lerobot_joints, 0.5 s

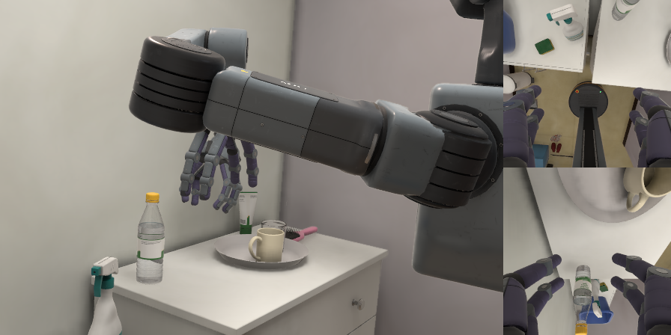R joints 83 41 -82 45 -75 87 6, 782 -284 176, 2 36 -93, -100 5 0, 85, tips 22 -52 175, 22 52 176, -22 52 175, -22 -52 175. L joints 105 37 -90 97 -77 97 -29, 534 33 305, 0 0 -100, 0 -100 0, 151, tips 22 88 176, 22 -88 176, -22 -88 176, -22 88 176. Torso joints 778. Camera -120 1051 544, 49 -85 -16, -86 -51 6
{"right_j1.pos": 83.4, "right_j2.pos": 40.6, "right_j3.pos": -82.0, "right_j4.pos": 44.6, "right_j5.pos": -75.1, "right_j6.pos": 86.7, "right_j7.pos": 5.9, "right_grip.pos": 56, "right_thumb_x.pos": 22.5, "right_thumb_y.pos": -51.9, "right_thumb_z.pos": 175.2, "right_index_x.pos": 22.1, "right_index_y.pos": 51.8, "right_index_z.pos": 175.7, "right_middle_x.pos": -22.1, "right_middle_y.pos": 51.8, "right_middle_z.pos": 175.5, "right_ring_x.pos": -22.1, "right_ring_y.pos": -51.8, "right_ring_z.pos": 175.5, "left_j1.pos": 104.5, "left_j2.pos": 36.5, "left_j3.pos": -90.4, "left_j4.pos": 96.9, "left_j5.pos": -77.4, "left_j6.pos": 96.8, "left_j7.pos": -28.9, "left_grip.pos": 100, "left_thumb_x.pos": 22.1, "left_thumb_y.pos": 87.6, "left_thumb_z.pos": 175.9, "left_index_x.pos": 22.1, "left_index_y.pos": -87.6, "left_index_z.pos": 175.9, "left_middle_x.pos": -22.1, "left_middle_y.pos": -87.6, "left_middle_z.pos": 175.9, "left_ring_x.pos": -22.1, "left_ring_y.pos": 87.7, "left_ring_z.pos": 175.9, "t1.pos": 778.1}

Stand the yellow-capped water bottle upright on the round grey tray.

{"right_j1.pos": 83.5, "right_j2.pos": 33.7, "right_j3.pos": -82.0, "right_j4.pos": 42.1, "right_j5.pos": -75.6, "right_j6.pos": 84.5, "right_j7.pos": 11.2, "right_grip.pos": 56, "right_thumb_x.pos": 22.5, "right_thumb_y.pos": -53.0, "right_thumb_z.pos": 175.2, "right_index_x.pos": 22.1, "right_index_y.pos": 52.7, "right_index_z.pos": 175.7, "right_middle_x.pos": -22.1, "right_middle_y.pos": 52.7, "right_middle_z.pos": 175.5, "right_ring_x.pos": -22.1, "right_ring_y.pos": -52.7, "right_ring_z.pos": 175.5, "left_j1.pos": 104.5, "left_j2.pos": 36.5, "left_j3.pos": -90.4, "left_j4.pos": 96.9, "left_j5.pos": -77.4, "left_j6.pos": 96.8, "left_j7.pos": -28.8, "left_grip.pos": 100, "left_thumb_x.pos": 22.1, "left_thumb_y.pos": 87.6, "left_thumb_z.pos": 175.9, "left_index_x.pos": 22.1, "left_index_y.pos": -87.6, "left_index_z.pos": 175.9, "left_middle_x.pos": -22.1, "left_middle_y.pos": -87.6, "left_middle_z.pos": 175.9, "left_ring_x.pos": -22.1, "left_ring_y.pos": 87.7, "left_ring_z.pos": 175.9, "t1.pos": 778.1}
